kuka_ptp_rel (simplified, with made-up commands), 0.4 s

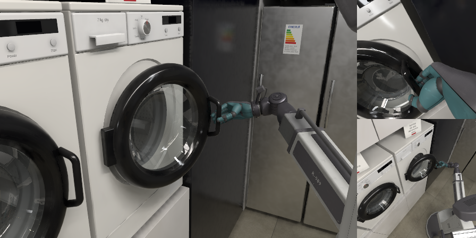R joints 6 110 71 67 -76 14, 639 155 1309, -17 92 -34, 98 18 -1, 23, tips 15 28 122, 21 66 123, 4 66 123, -13 68 119, -28 69 108. Torso joints 679. Camera -349 607 1686, 90 -27 -34, -29 -96 0

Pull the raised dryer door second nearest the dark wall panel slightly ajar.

PTP_REL {A1 0.47, A2 0.22, A3 -5.9, A4 0.19, A5 -0.40, A6 -0.17}
GRIP(23.1)
